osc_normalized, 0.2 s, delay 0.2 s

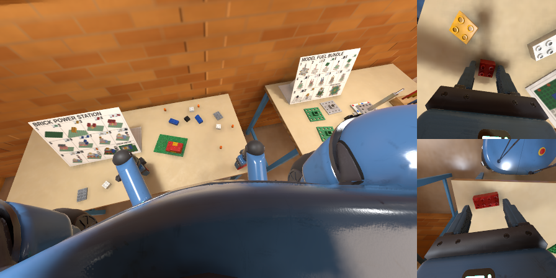R 264 -253 797, 0 0 -100, -21 98 0, 71. L 358 312 760, 0 0 -100, 86 52 0, 47. Base. Camera 90 -13 1571, 42 -9 -90, -22 -98 0

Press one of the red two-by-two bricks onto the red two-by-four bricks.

[0.000, 0.000, 0.000, 0.000, 0.000, 0.000, -0.50, -0.001, -0.001, 0.002, 0.000, 0.001, 0.001, 0.97, 0.000, 0.000, 0.000]
